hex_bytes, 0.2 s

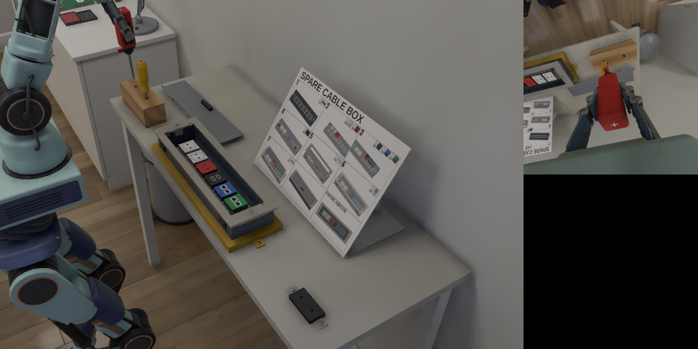R -390 676 1465, 30 94 19, -54 0 84, 41. Base. Camera 974, 0 64 77, 100 0 0

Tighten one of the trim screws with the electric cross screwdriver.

85D5D27E0800800800C43800800800
